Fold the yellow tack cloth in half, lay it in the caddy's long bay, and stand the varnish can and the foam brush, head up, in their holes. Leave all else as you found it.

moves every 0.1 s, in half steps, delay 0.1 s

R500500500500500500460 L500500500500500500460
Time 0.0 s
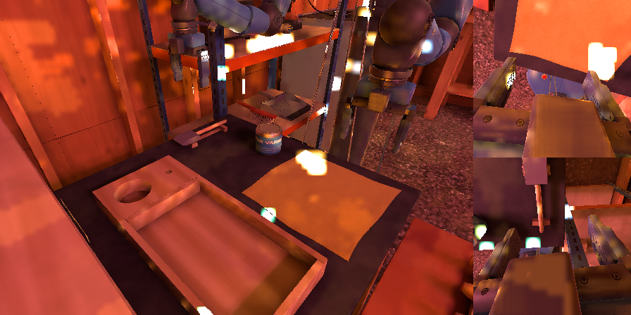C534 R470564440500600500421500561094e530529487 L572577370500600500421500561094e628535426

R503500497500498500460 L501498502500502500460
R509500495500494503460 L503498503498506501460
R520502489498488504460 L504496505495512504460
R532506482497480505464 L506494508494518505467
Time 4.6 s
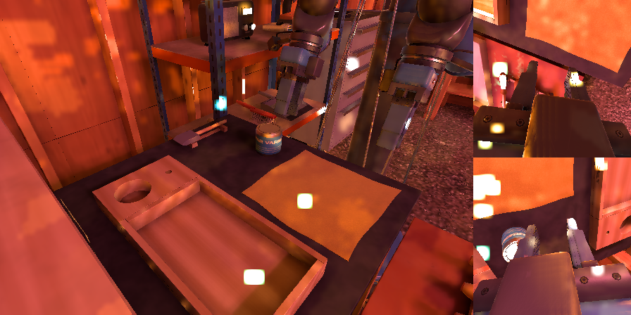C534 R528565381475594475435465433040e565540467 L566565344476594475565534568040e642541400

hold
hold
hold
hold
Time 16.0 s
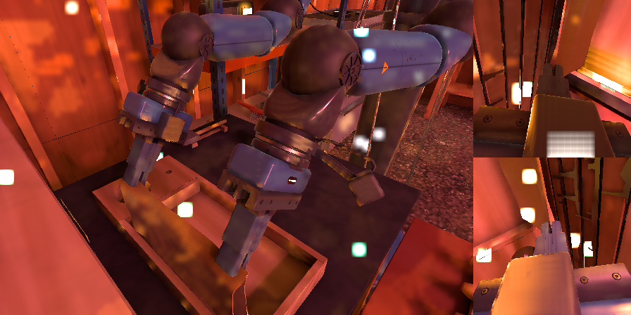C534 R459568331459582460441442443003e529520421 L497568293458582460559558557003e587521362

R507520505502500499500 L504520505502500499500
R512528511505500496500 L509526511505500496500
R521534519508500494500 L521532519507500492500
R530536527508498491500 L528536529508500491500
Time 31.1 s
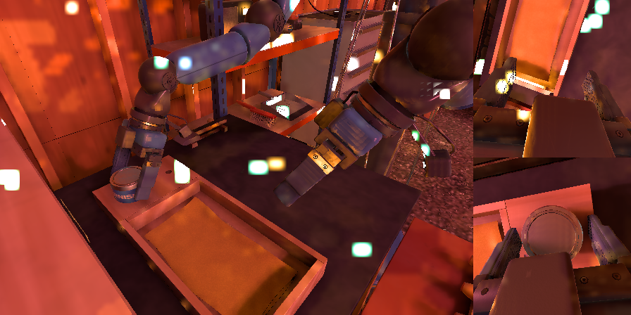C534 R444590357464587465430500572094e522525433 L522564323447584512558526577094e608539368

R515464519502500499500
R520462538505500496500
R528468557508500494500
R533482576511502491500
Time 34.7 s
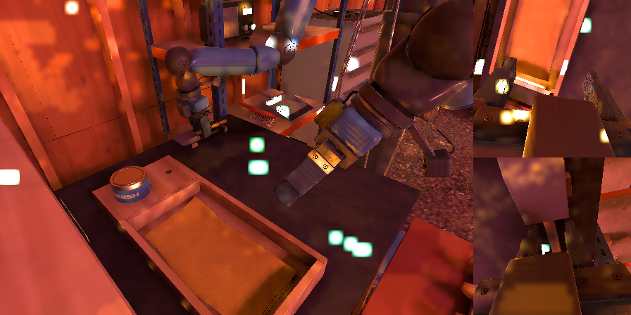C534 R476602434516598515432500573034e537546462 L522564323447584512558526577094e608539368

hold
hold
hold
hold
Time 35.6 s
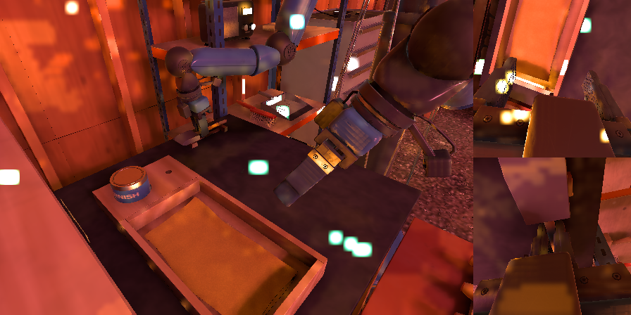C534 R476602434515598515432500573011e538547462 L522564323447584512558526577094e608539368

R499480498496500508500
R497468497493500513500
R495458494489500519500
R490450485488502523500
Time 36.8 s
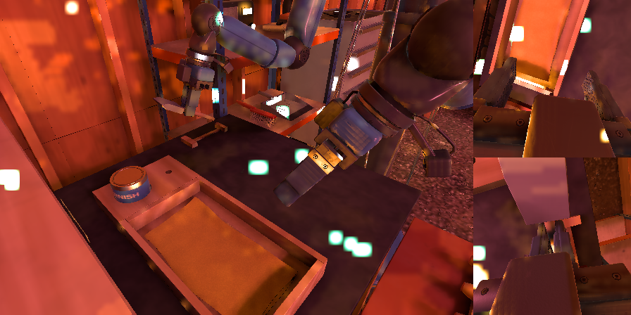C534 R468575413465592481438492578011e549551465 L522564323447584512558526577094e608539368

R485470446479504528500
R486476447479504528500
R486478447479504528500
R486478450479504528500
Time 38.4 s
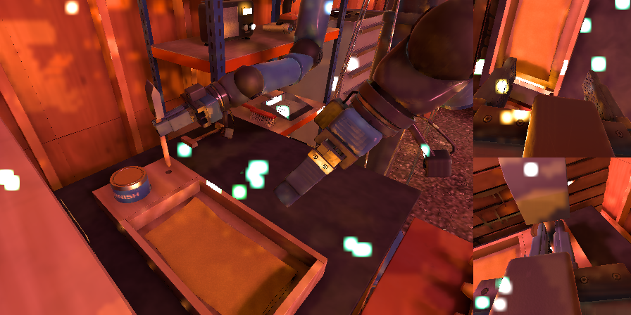C534 R459567372415522452451500587011e558552464 L522564323447584512558526577094e608539368

R500508500
hold
hold
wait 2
R498502501
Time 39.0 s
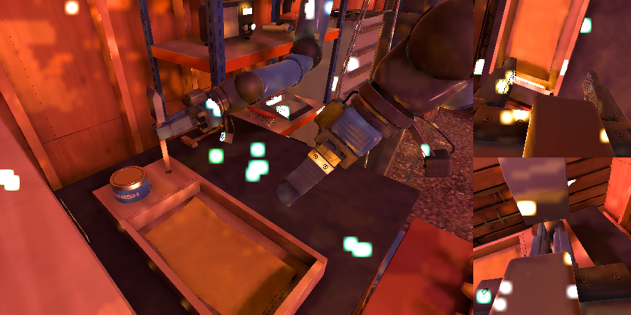C534 R459568372415522452451500587011e558552464 L522564323447584512558526577094e608539368

R500506503
R501510502
R500512500
R500512500
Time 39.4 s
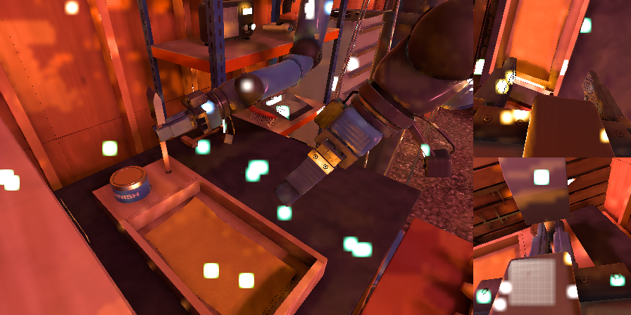C534 R459570373415522452451500587011e558552464 L522564323447584512558526577094e608539368

R500510500
R500510500
R500510500
R501510502
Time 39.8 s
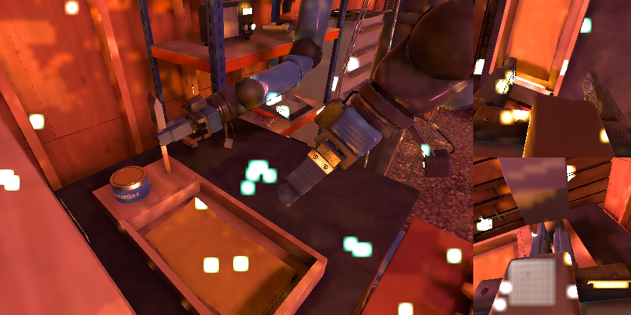C534 R459572373415522452451500587011e558552464 L522564323447584512558526577094e608539368

R500510500
R500512500
R500510500
R501510502
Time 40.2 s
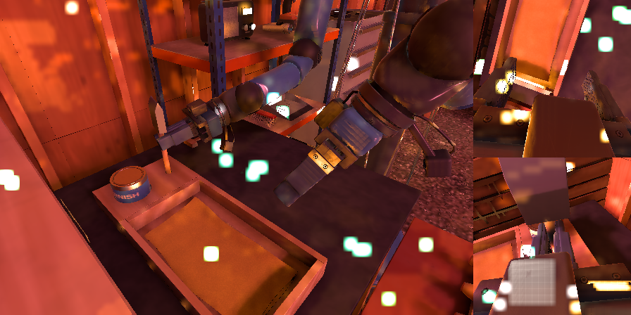C534 R459575373415522452451500587011e557552463 L522564323447584512558526577094e608539368

R500510500
R500510500
R500510500
R501510502
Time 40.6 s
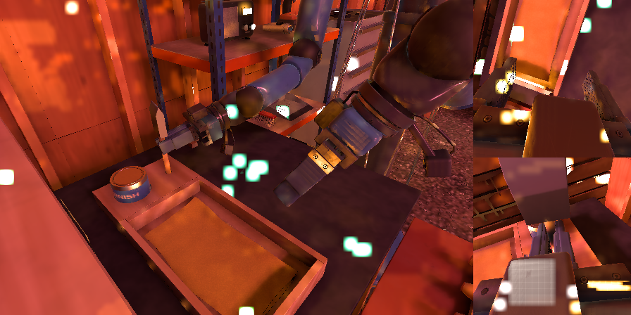C534 R459577373415522452451500587011e557552463 L522564323447584512558526577094e608539368

R501512502
R500512500
R500516500
R500500500
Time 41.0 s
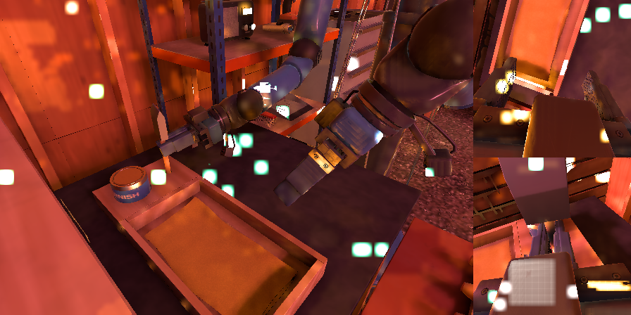C534 R459578373415521452451500587011e557551463 L522564323447584512558526577094e608539368

hold
hold
hold
hold
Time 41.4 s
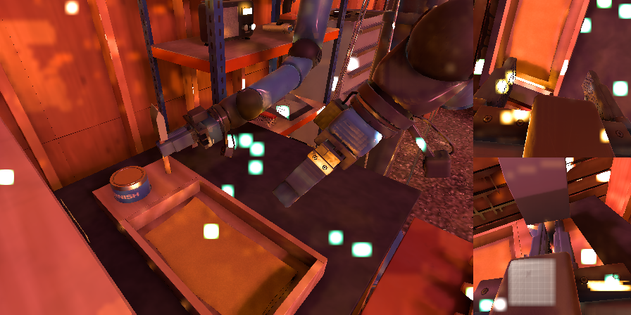C534 R459578372415522452451500587011e557552463 L522564323447584512558526577094e608539368

hold
R500500500500500500529
hold
hold
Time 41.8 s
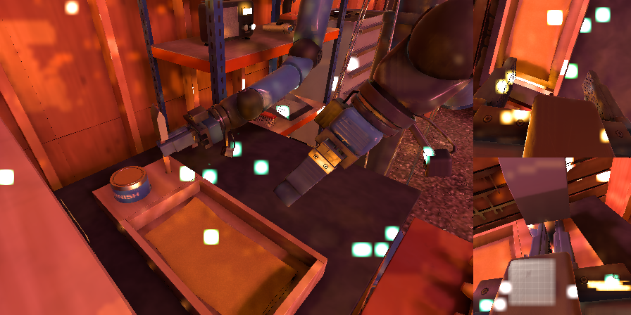C534 R459578373415522452451500587011e557552463 L522564323447584512558526577094e608539368

hold
hold
hold
R503498503
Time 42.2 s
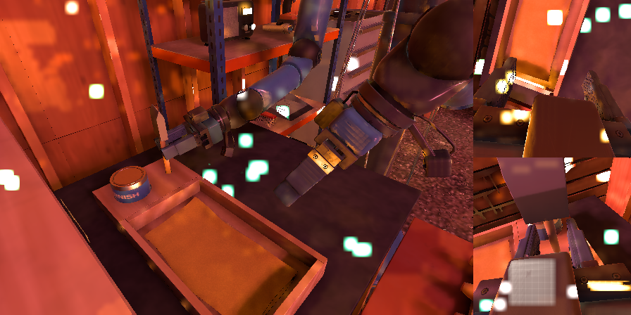C534 R459578373415522452451500587040e557552463 L522564323447584512558526577094e608539368

R507498505
R515496509
R527492514
R538486521
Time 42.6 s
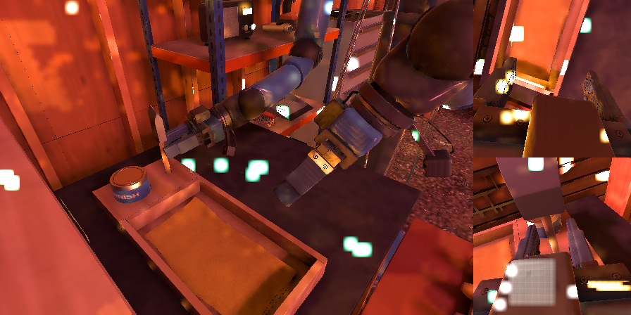C534 R462577375415522452451500587040e560552466 L522564323447584512558526577094e608539368

R546478525
R552472530
R556466532
R553466531
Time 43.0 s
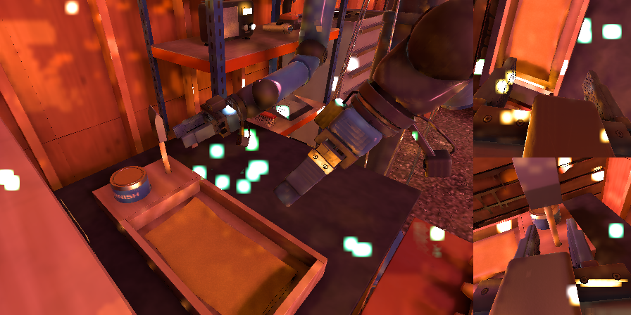C534 R474572381415522452451500587040e567554476 L522564323447584512558526577094e608539368

R547468526
R538474521
R526482513
R513490507
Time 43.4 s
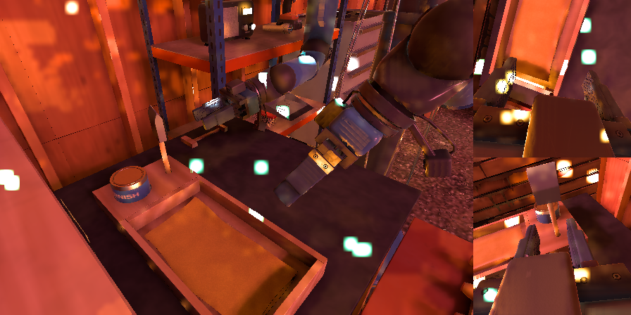C534 R482566386415522452451500587040e572554483 L522564323447584512558526577094e608539368

hold
hold
hold
hold
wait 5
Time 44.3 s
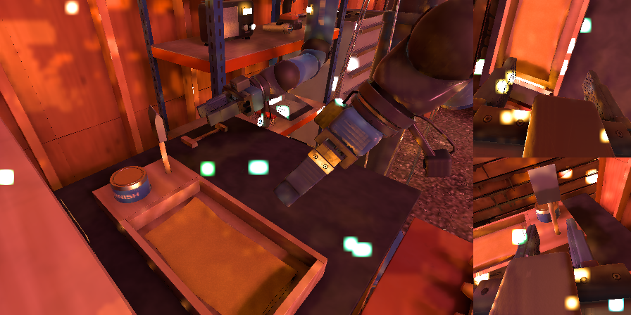C534 R483566386415522452451500587040e572554484 L522564323447584512558526577094e608539368

hold
hold
hold
hold
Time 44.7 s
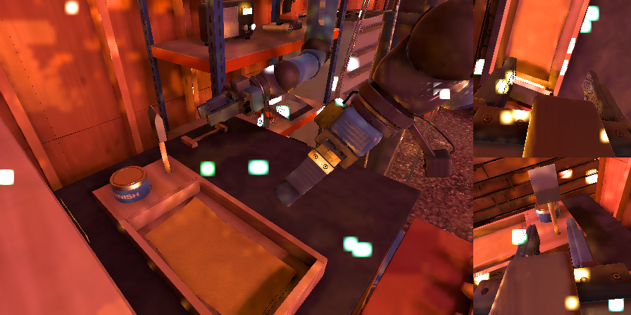C534 R483566386415522452451500587040e572554484 L522564323447584512558526577094e608539368

hold
hold
hold
hold
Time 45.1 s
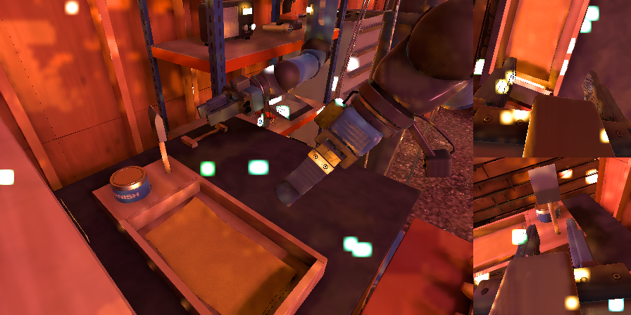C534 R483566386415522452451500587040e572554484 L522564323447584512558526577094e608539368

done
